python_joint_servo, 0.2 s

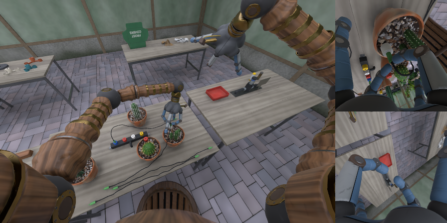R joints 52 93 -60 120 75 -100 98, 702 -223 619, 57 2 -82, 67 -58 46, 25, tips 0 -22 163, 144 0 159, 0 22 163, -144 0 159. L joints 15 73 -95 78 98 -102 140, 574 -5 180, -49 15 -86, -28 -96 0, 12, tips 0 17 164, 120 0 175, -4 -15 163, -120 0 175. Torso joints 453. Base. Camera 115 0 892, 63 2 -77, 3 -100 0
right.servo_j([0.902, 1.615, -1.046, 2.091, 1.304, -1.737, 1.707])
right.gripper.move(0.025)
right.move_thumb(0.000, -0.022, 0.163)
right.move_index(0.144, 0.000, 0.159)
right.move_middle(0.000, 0.022, 0.163)
right.move_ring(-0.144, 0.000, 0.159)
left.servo_j([0.256, 1.279, -1.666, 1.369, 1.705, -1.776, 2.447])
left.gripper.move(0.012)
left.move_thumb(0.000, 0.017, 0.164)
left.move_index(0.120, 0.000, 0.175)
left.move_middle(-0.004, -0.015, 0.163)
left.move_ring(-0.120, 0.000, 0.175)
torso.move(0.453)
base.move(0.000, 0.000, 0.000)

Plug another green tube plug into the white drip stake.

right.gripper.move(0.026)
right.move_thumb(0.000, -0.023, 0.163)
right.move_index(0.147, 0.000, 0.157)
right.move_middle(0.000, 0.023, 0.163)
right.move_ring(-0.147, 0.000, 0.157)
left.servo_j([0.255, 1.278, -1.667, 1.368, 1.705, -1.775, 2.446])
left.gripper.move(0.028)
left.move_thumb(0.000, 0.025, 0.163)
left.move_index(0.135, 0.000, 0.166)
left.move_middle(-0.002, -0.024, 0.163)
left.move_ring(-0.136, 0.000, 0.166)
